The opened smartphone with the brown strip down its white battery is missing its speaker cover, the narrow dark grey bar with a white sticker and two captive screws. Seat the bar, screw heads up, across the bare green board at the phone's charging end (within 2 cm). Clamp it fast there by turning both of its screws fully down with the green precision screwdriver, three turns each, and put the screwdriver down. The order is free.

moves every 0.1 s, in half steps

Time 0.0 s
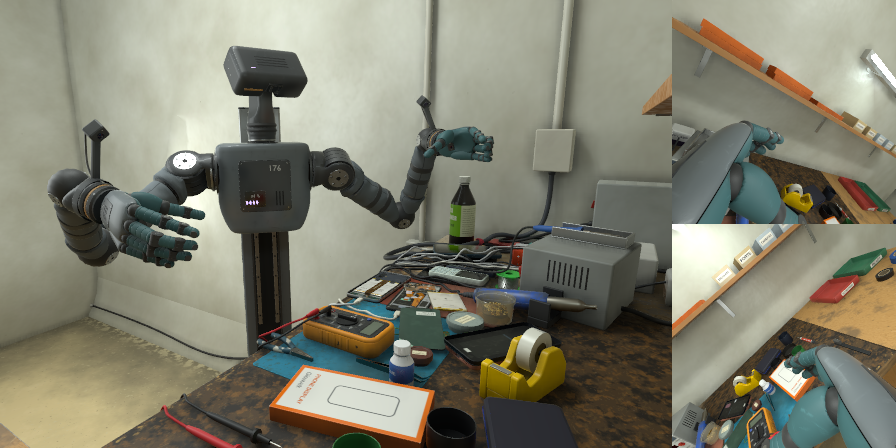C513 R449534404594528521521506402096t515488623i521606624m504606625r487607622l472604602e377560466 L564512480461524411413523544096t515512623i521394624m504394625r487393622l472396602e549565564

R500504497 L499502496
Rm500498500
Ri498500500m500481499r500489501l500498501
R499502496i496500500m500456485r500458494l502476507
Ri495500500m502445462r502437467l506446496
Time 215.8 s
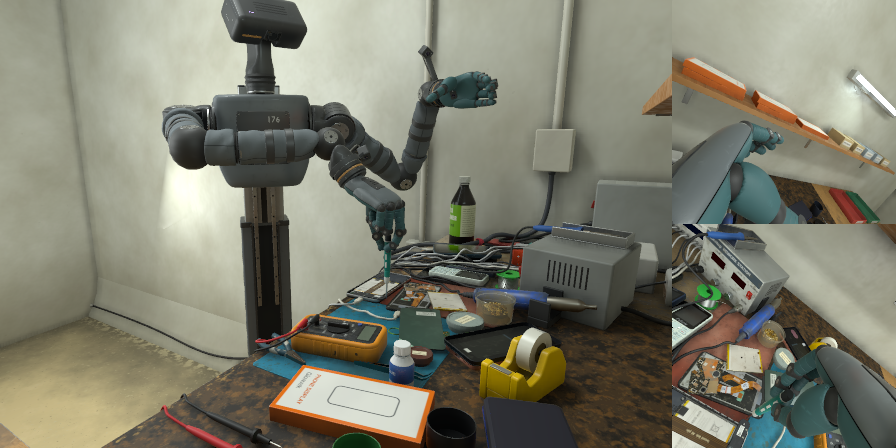C513 R525555451507600499583494445002t514538624i525556626m506553625r490542558l478541553e434510453 L564483480461524411413523544096t515512623i521394624m504394625r487393622l472396602e549536563

R493504500
R493502500
R493502500
R491502502
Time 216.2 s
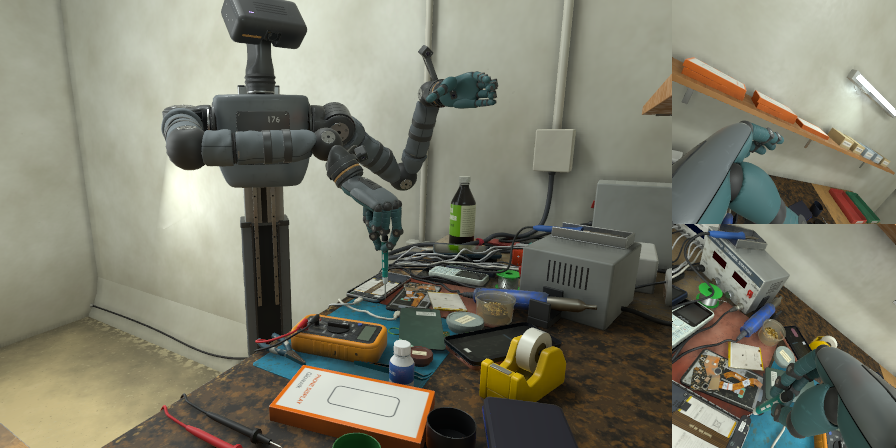C513 R523555451507600498583494445002t514537624i525556626m506553625r490542558l478541553e433510452 L564483480461524411413523544096t515512623i521394624m504394625r487393622l472396602e549536563

R492502503
R494502502
R493502500
R491504502
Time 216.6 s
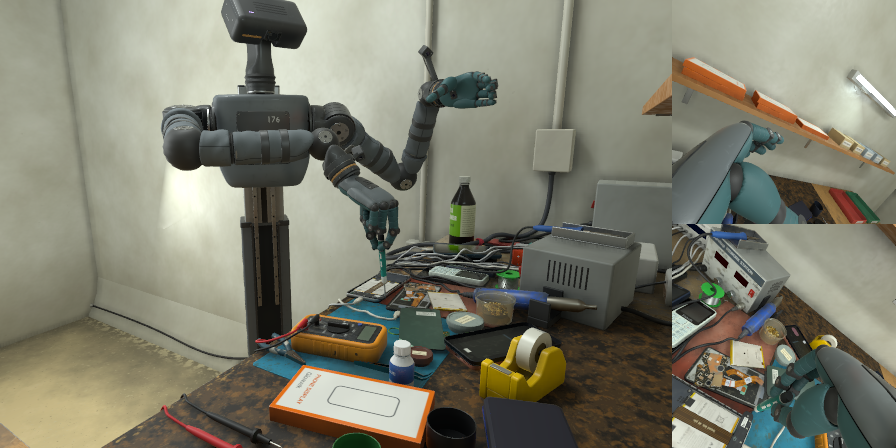C513 R522555452507600498583493445002t514537624i525556626m506553625r490542558l478541553e432510452 L564483480461524411413523544096t515512623i521394624m504394625r487393622l472396602e549536563

R491504502
hold
R499500498
R500496497
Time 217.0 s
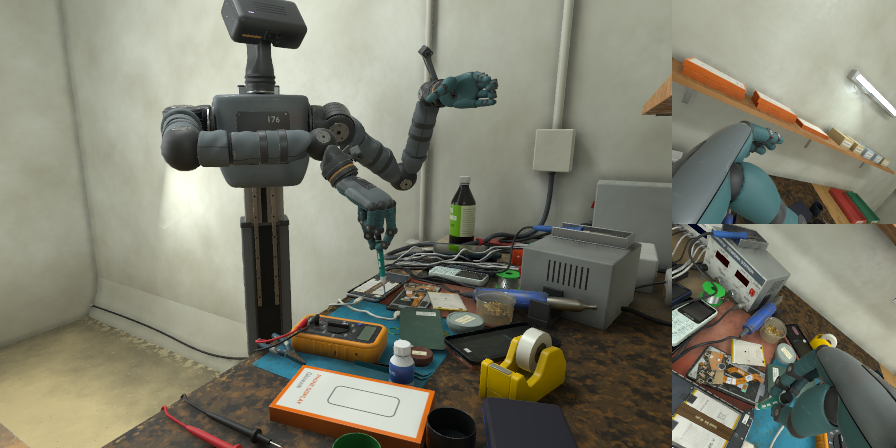C513 R521555453507600498583493445003t514537624i525556626m506553625r490542558l478541553e431510451 L564483480461524411413523544096t515512623i521394624m504394625r487393622l472396602e549536563

R502492496
R500490497
R500492497
R500496497
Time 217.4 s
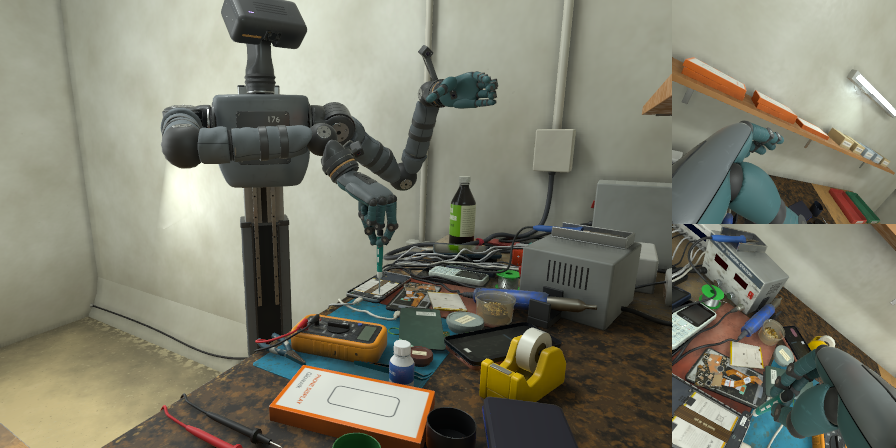C513 R521553453507600498583494445002t514537624i525556626m506553625r490542558l478541553e431509451 L564483480461524411413523544096t515512623i521394624m504394625r487393622l472396602e549536563

Rt499505498
R498502497
hold
R499502496
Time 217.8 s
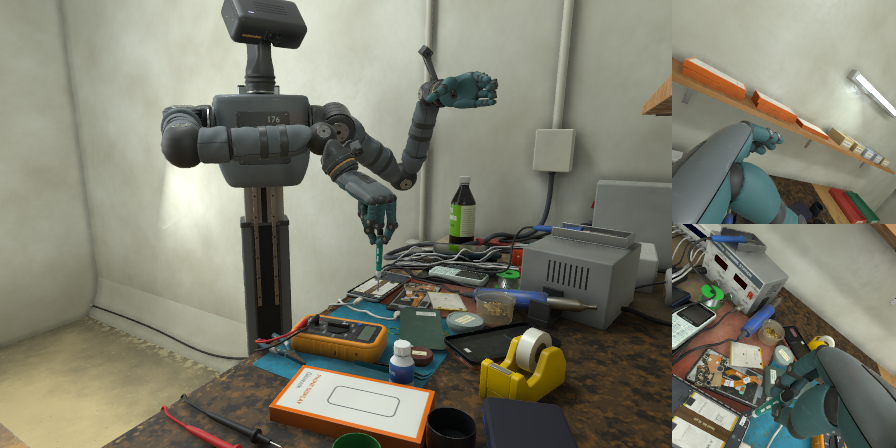C513 R521553453507600498583494445002t514538624i525556626m506553625r490542558l478541553e431509451 L564483480461524411413523544096t515512623i521394624m504394625r487393622l472396602e549536563

R507502492
R514504489
R516508488
R513512487
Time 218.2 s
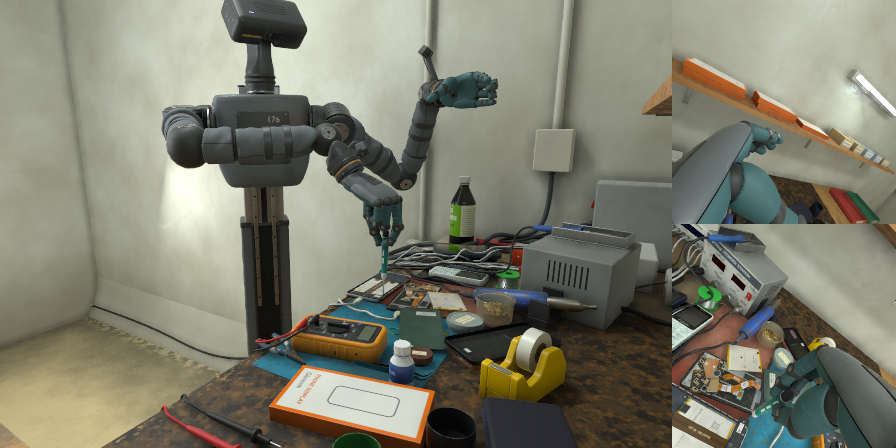C513 R524553451507600499583494445002t514538624i525556626m506553625r490542558l478541553e433509452 L564483480461524411413523544096t515512623i521394624m504394625r487393622l472396602e549536563

R507516492e507496502
R502516493
R499510496
hold
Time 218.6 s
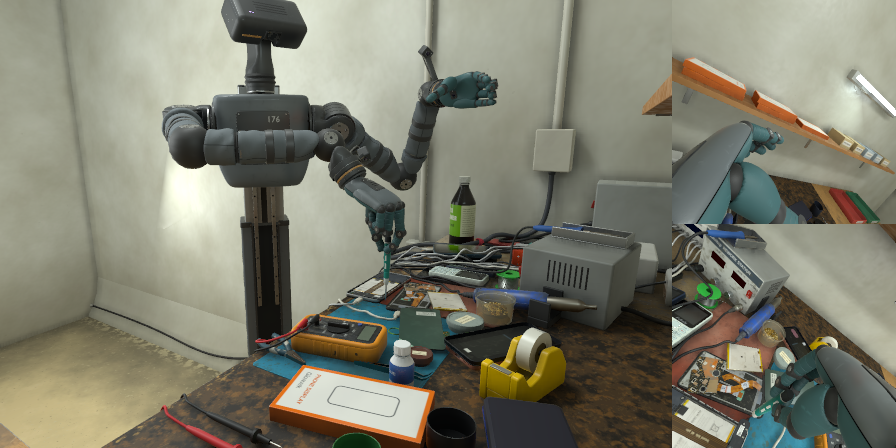C513 R525556450507600499583494445002t514538624i525556626m506553625r490542558l478541553e434509452 L564483480461524411413523544096t515512623i521394624m504394625r487393622l472396602e549536563

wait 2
R499502498
R494502499
R493502500
R493502500
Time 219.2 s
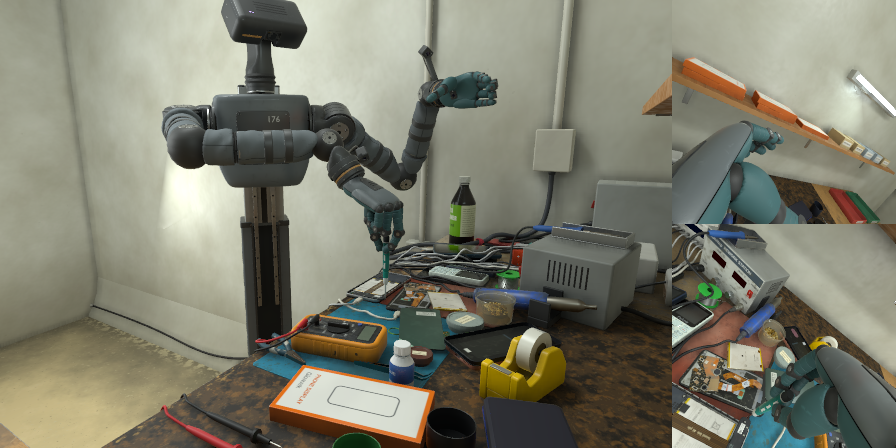C513 R524555451507600498583493445002t514537624i524556626m506553625r490542558l478541553e433509452 L564483480461524411413523544096t515512623i521394624m504394625r487393622l472396602e549536563

R494504502
R496504501
hold
R498502497
hold
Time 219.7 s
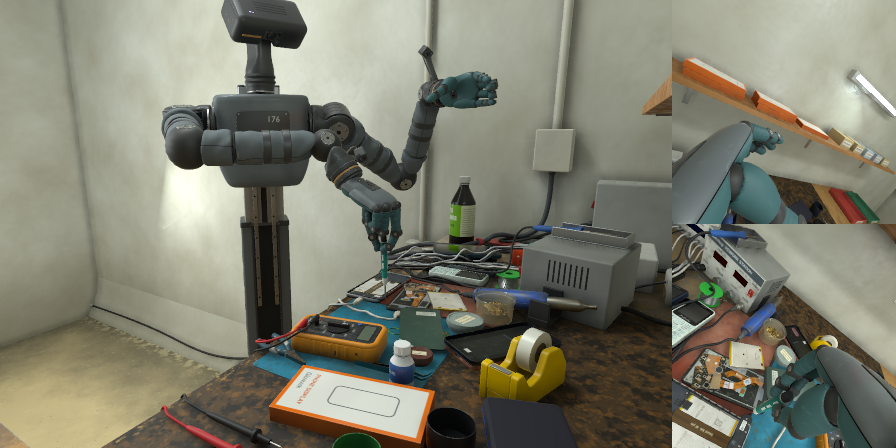C513 R523556451507600498583494445002t514537624i524556626m506553625r490542558l478541553e433510452 L564483480461524411413523544096t515512623i521394624m504394625r487393622l472396602e549536563

hold
R504502495
R507502492t501505499
R508502494
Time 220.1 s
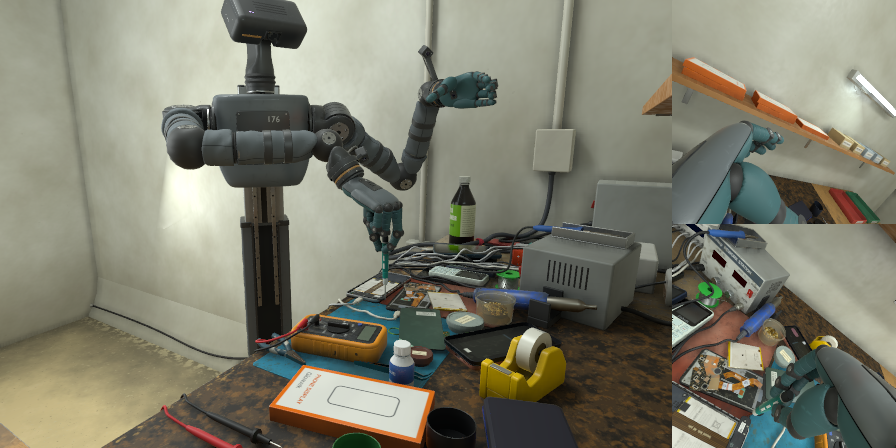C513 R524556451507600498583494445002t514537624i524556626m506553625r490542558l478541553e433510452 L564483480461524411413523544096t515512623i521394624m504394625r487393622l472396602e549536563

R508500494
R507498492
R506498491502502503500
R507498490505504506500
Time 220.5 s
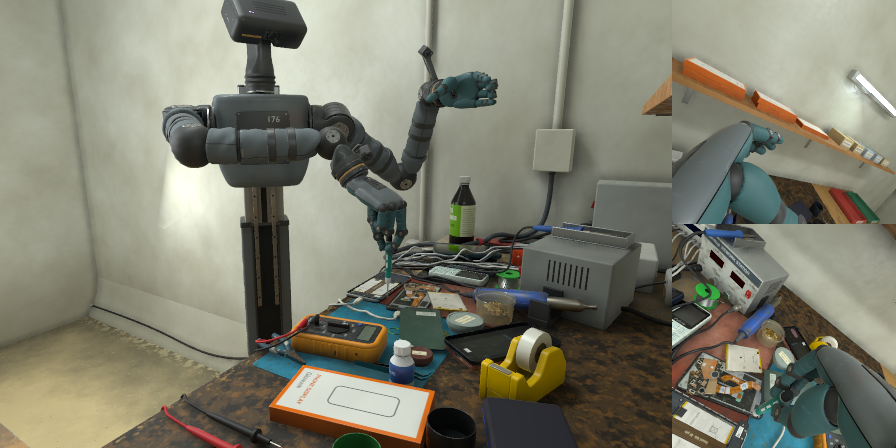C513 R526555450505600500583496444002t514537624i524556626m506553625r490542558l478541553e435509453 L564483480461524411413523544096t515512623i521394624m504394625r487393622l472396602e549536563

R510500490507506510500
R510502487508508511500
R512502486508508511500
R513502485508508511500
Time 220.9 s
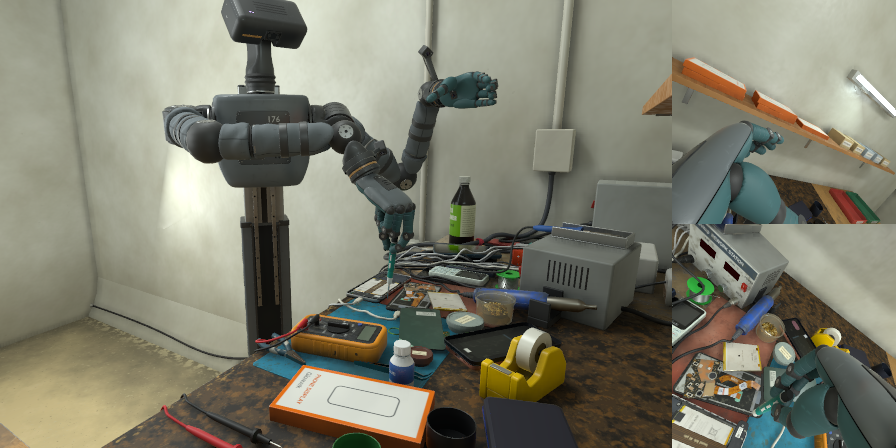C513 R528555448497600506580506440002t514537624i524556626m506553625r490542558l478541553e441507455 L564483480461524411413523544096t515512623i521394624m504394625r487393622l472396602e549536563

R512506486510508513500
R512508489508508511500
R510508490507508510500
R507506490505506506500
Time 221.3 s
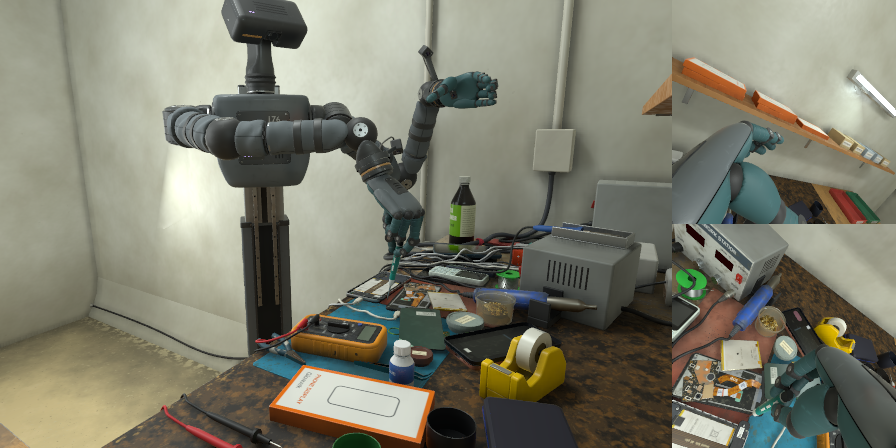C513 R530556446489599513575517436002t514537624i525556626m506553625r490542558l478541553e449506460 L564483480461524411413523544096t515512623i521394624m504394625r487393622l472396602e549536563

R504506492502502503500
R502506496501500502500
R500508497
hold
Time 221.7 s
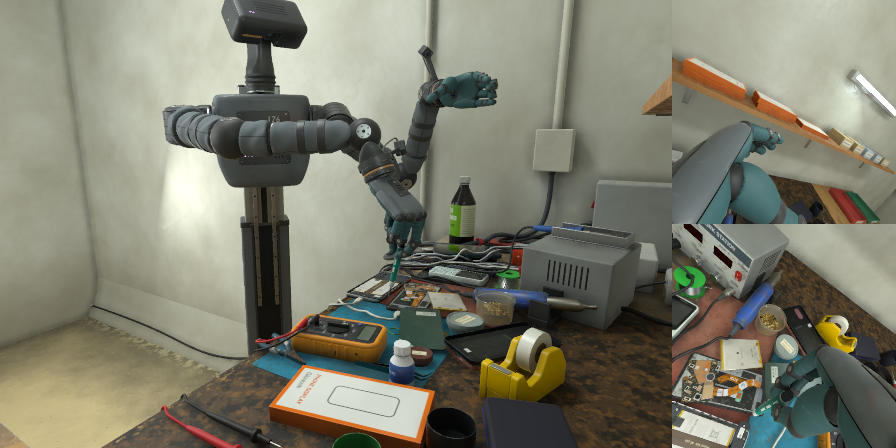C513 R530557446488598514574518436002t514537624i524556626m506553625r490542558l478541553e451506461 L564483480461524411413523544096t515512623i521394624m504394625r487393622l472396602e549536563

R499504496
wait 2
R499504498
R496506501
R496506501
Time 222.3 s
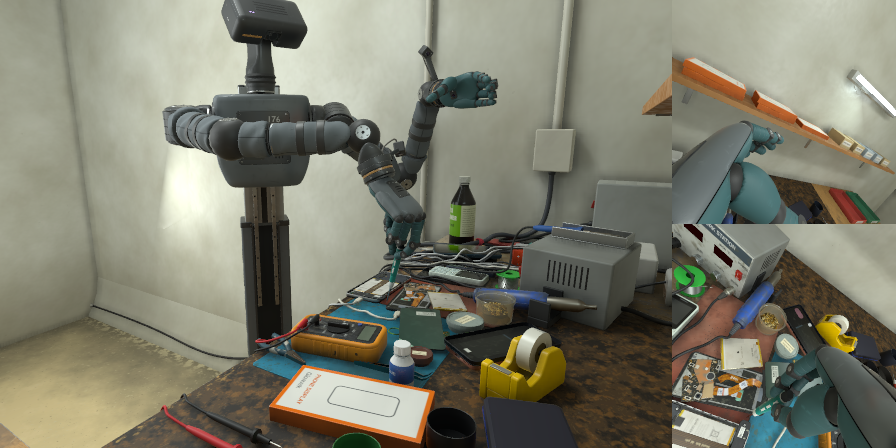C513 R530557446488598513574518436002t514537624i524556626m506553625r490542558l478541553e450506461 L564483480461524411413523544096t515512623i521394624m504394625r487393622l472396602e549536563

R496504501
R496502501
R494502499
R494502499
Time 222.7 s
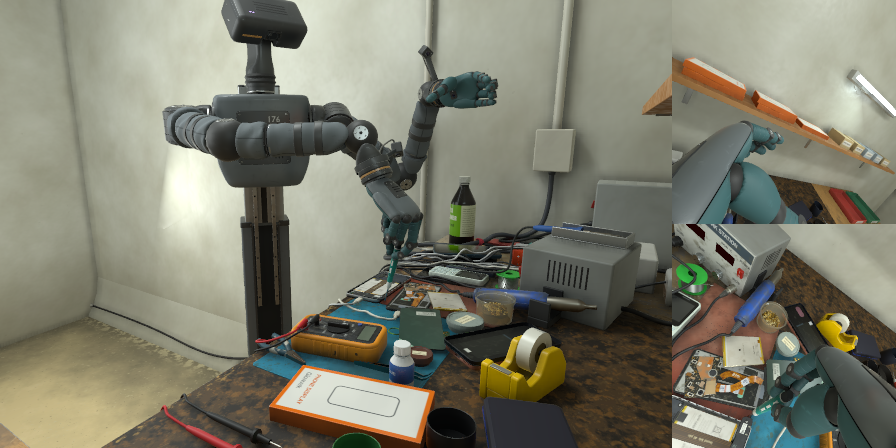C513 R529557447488598513574518436002t514537624i524556626m506553625r490542558l478541553e449507460 L564483480461524411413523544096t515512623i521394624m504394625r487393622l472396602e549536563

R496500498
R499500498
R499498498
hold
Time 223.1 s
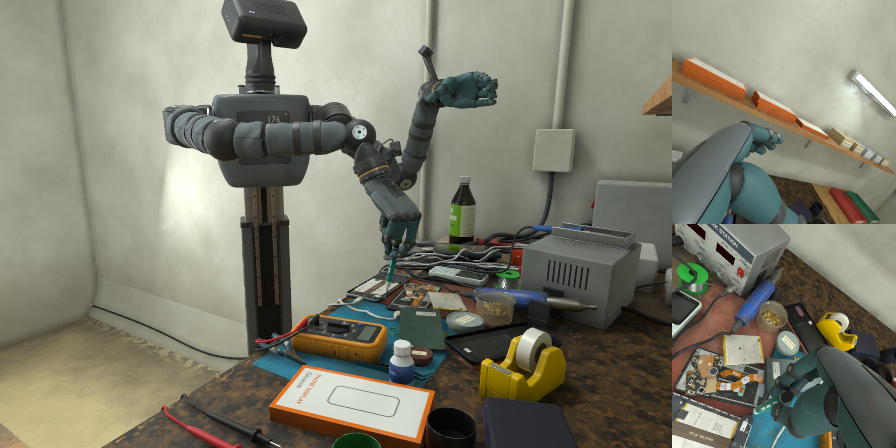C513 R528557447488598513574518436002t514537624i524556626m506553625r490542558l478541553e448506459 L564483480461524411413523544096t515512623i521394624m504394625r487393622l472396602e549536563

R499500498
R499500498
R499498498
R499500498
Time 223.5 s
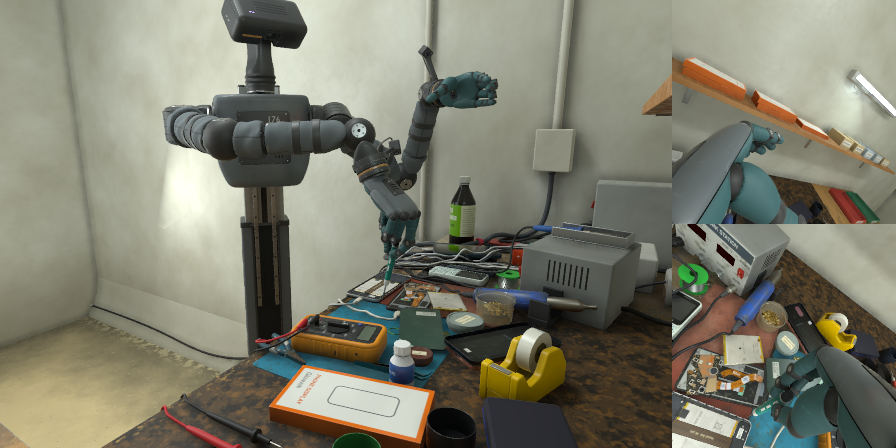C513 R528556448488598513574518436002t514537624i524556626m506553625r490542558l478541553e448506459 L564483480461524411413523544096t515512623i521394624m504394625r487393622l472396602e549536563

R497502500
R498502497
hold
hold
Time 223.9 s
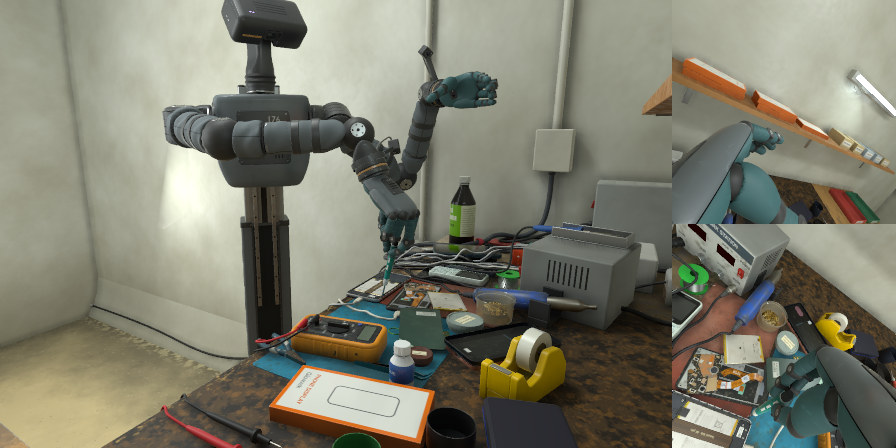C513 R528556448488598513574518436002t514537624i524556626m506553625r490542558l478541553e448506459 L564483480461524411413523544096t515512623i521394624m504394625r487393622l472396602e549536563

hold
R500490497502498499500
R500480497502494499500
R499484498500484497500
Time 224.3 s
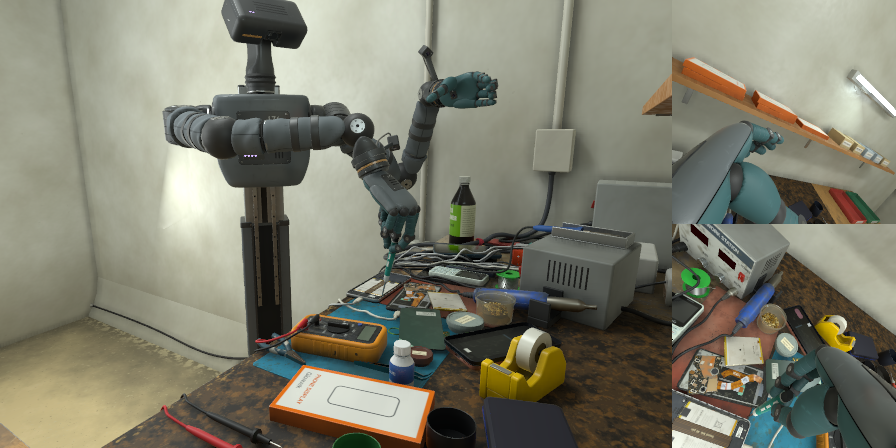C513 R528553448488598514576518437002t514537624i524556626m506553625r490542558l478541553e447505459 L564483480461524411413523544096t515512623i521394624m504394625r487393622l472396602e549536563

R496494501501472494500e482484486
R492498503501466494500
R492498503500464493500e476492485
R494500505501464492500
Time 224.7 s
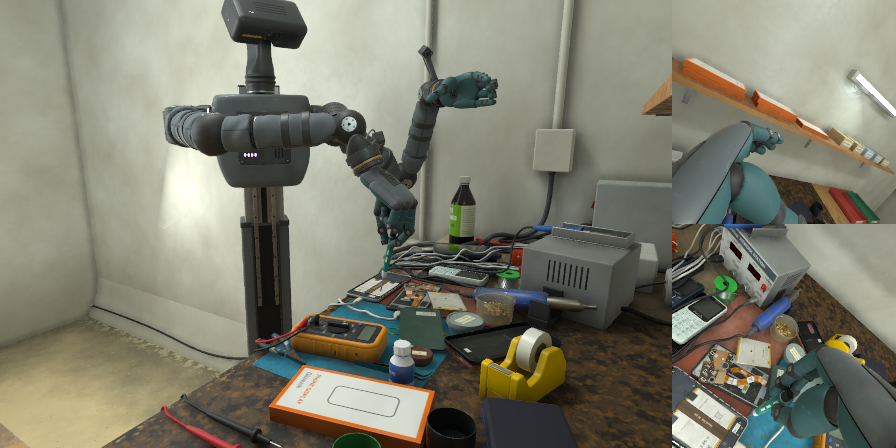C513 R527552449490599511589514457002t514537624i524556626m506553625r490542558l478541553e443504456 L564483480461524411413523544096t515512623i521394624m504394625r487393622l472396602e549536563

R492500503501464492500
R494500505502464493500e484500492
R492500503501466494500e487492493
R491502502500466493500e487498493
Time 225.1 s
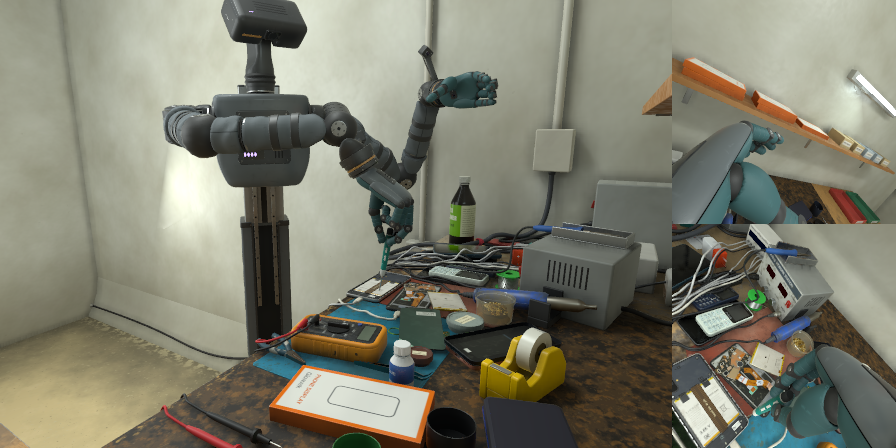C513 R525552450492599509598509482002t514537624i524556626m506553625r490542558l478541553e439504454 L564483480461524411413523544096t515512623i521394624m504394625r487393622l472396602e549536563

R491506502501464492500
R491506502502464493500e490506497
R492506499501466494500e493498498
R492506499500464493500
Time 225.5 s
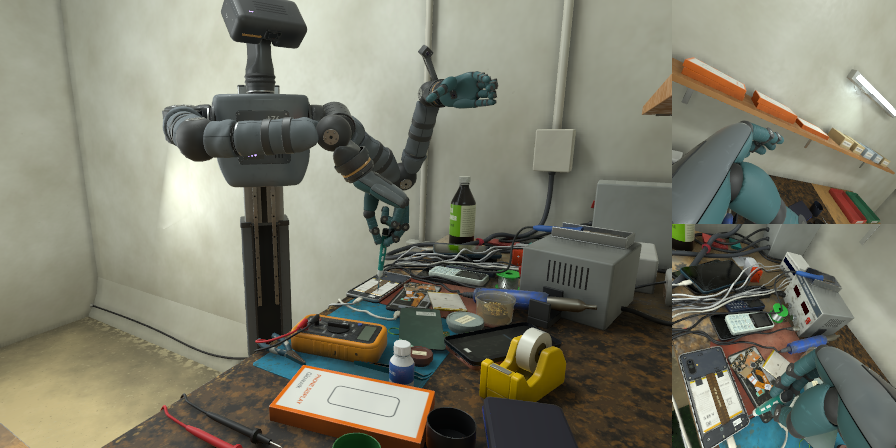C513 R523552451495600508600504509002t514537624i524556626m506553625r490542558l478541553e437506453 L564483480461524411413523544096t515512623i521394624m504394625r487393622l472396602e549536563

R490508500501464492500e496502498
R490508500501466494500e500496500
R492506499500468493500e503500500
R496506501501472494500
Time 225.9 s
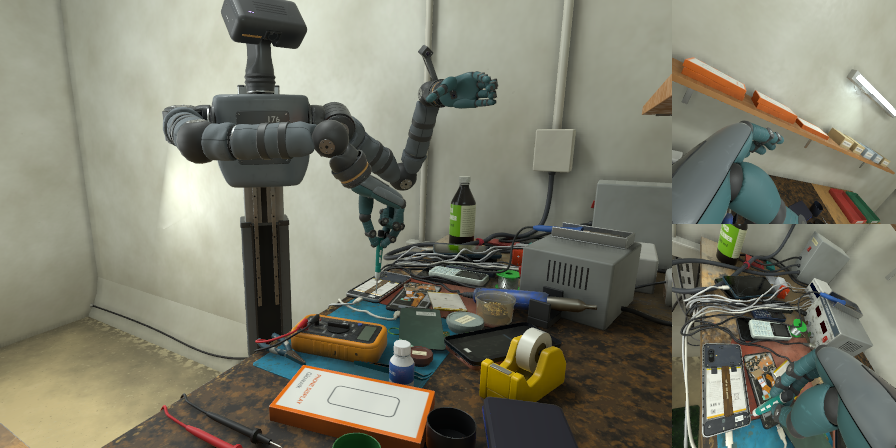C513 R522553452499600507594498534002t514537624i524556626m506553625r490542558l478541553e438507454 L564483480461524411413523544096t515512623i521394624m504394625r487393622l472396602e549536563

R496504498500480497500
R498504497500490497500
hold
R499502496500500500500
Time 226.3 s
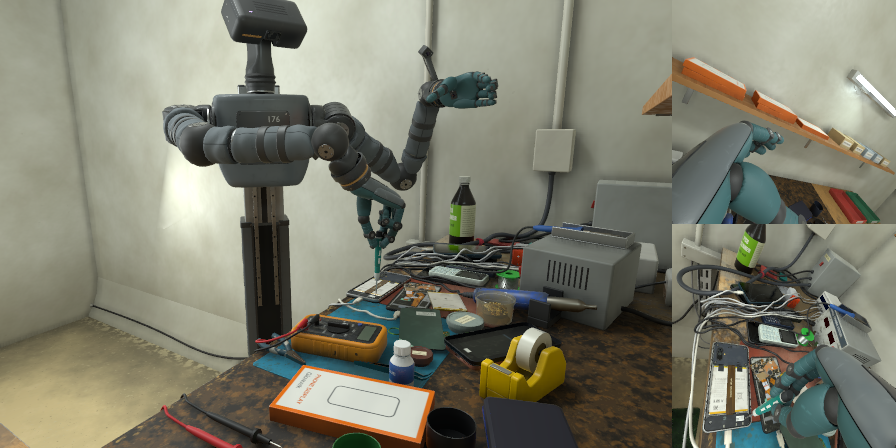C513 R521554452500600507590497543002t514537624i524556626m506553625r490542558l478541553e439508454 L564483480461524411413523544096t515512623i521394624m504394625r487393622l472396602e549536563

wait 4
R501502494
hold
hold
hold
